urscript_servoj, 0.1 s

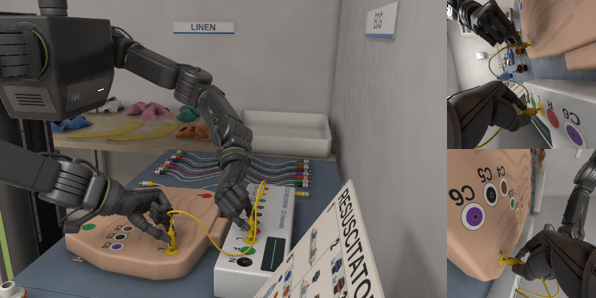R joints 90 86 -134 126 -47 -13 53, 429 -279 74, 76 -11 -64, 18 98 4, 1, tips 13 29 104, 16 49 106, 5 37 54, -8 36 48, -18 35 43. L joints 71 -7 -94 53 -74 21 80, 573 -243 96, 67 -40 -63, 51 86 0, 1, tips 13 -29 104, 14 -49 106, 5 -38 54, -8 -36 48, -18 -35 43. Torso joints 729. Base. Camera 653 -850 431, -20 93 -30, 98 21 0
servoj([1.5733, 1.5005, -2.3332, 2.1979, -0.8146, -0.2258, 0.9336]) # right
rq_move(251) # right
set_thumb([0.013, 0.029, 0.104]) # right
set_index([0.016, 0.049, 0.106]) # right
set_middle([0.005, 0.037, 0.054]) # right
set_ring([-0.008, 0.036, 0.048]) # right
set_little([-0.018, 0.035, 0.043]) # right
servoj([1.2343, -0.1185, -1.6367, 0.9308, -1.2899, 0.3644, 1.4007]) # left
rq_move(251) # left
set_thumb([0.013, -0.029, 0.104]) # left
set_index([0.014, -0.049, 0.106]) # left
set_middle([0.005, -0.038, 0.054]) # left
set_ring([-0.008, -0.036, 0.048]) # left
set_little([-0.018, -0.035, 0.043]) # left
set_torso([0.729])
set_base([0.000, 0.000, 0.0000])

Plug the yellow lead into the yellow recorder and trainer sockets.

servoj([1.5355, 1.4843, -2.3148, 2.1746, -0.8984, -0.2333, 1.0176]) # right
rq_move(255) # right
set_thumb([0.017, 0.053, 0.093]) # right
set_index([0.018, 0.024, 0.093]) # right
set_middle([0.005, 0.037, 0.053]) # right
set_ring([-0.008, 0.036, 0.047]) # right
servoj([1.2114, -0.1271, -1.6179, 0.9003, -1.2776, 0.3767, 1.3558]) # left
rq_move(255) # left
set_thumb([0.016, -0.052, 0.094]) # left
set_index([0.018, -0.025, 0.094]) # left
set_base([0.000, 0.000, 0.0001])
